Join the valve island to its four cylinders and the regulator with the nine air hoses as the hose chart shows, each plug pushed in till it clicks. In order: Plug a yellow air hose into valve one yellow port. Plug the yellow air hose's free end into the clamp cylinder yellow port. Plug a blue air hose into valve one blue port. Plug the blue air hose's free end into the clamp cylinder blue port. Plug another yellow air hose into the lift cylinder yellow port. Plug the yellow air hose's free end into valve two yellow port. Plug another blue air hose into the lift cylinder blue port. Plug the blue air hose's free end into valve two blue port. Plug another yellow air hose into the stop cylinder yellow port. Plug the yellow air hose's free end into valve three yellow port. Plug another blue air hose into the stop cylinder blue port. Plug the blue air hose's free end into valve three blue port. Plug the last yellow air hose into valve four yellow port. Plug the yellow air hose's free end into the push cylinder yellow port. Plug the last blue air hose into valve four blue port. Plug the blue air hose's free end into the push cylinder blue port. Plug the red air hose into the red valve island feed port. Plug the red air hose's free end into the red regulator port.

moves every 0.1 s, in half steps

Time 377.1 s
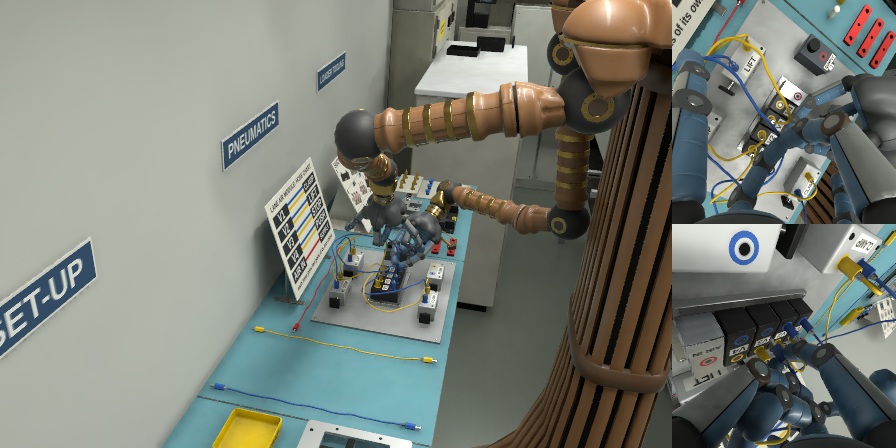C526 R556738676443562446455421458000t500529636i513500680m500476590r486500680e665680636 L544718677510592538541462583000t500507663i624500674m501493662r384500677e517599563

hold
L501500497
R499498498
L501498497
hold
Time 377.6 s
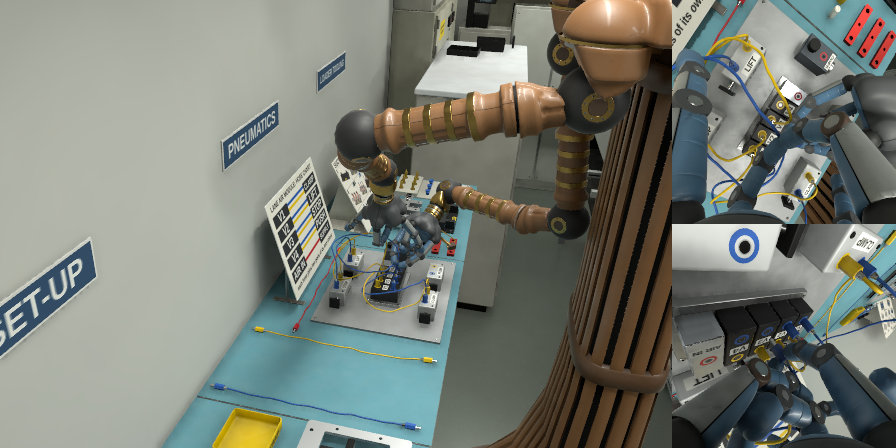C526 R556738676443562446455422458000t500529636i513500680m500476591r486500680e665680636 L544718677510592538541462583000t500507663i624500674m501493662r384500677e517599563

hold
hold
R502502496 L502504496
R504506495 L502508496
R504508495498500501500 L501508497e503502508
